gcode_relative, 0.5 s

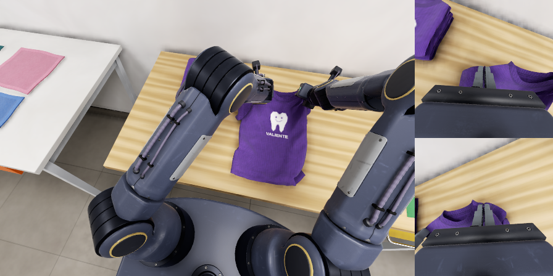R 651 -253 937, 67 0 -74, -20 -96 -18, 4. L 644 -58 921, 67 0 -74, 15 -98 13, 4. Base. Head 12 60. Camera 39 12 1546, 49 10 -87, 21 -98 0

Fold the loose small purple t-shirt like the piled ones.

T1 G91 G1 X40.2 Y0.0 Z-42.8 A0.2 B3.1 C0.1 S3.2
T2 G91 G1 X39.4 Y0.4 Z-42.2 A0.3 B2.9 C0.2 S3.5
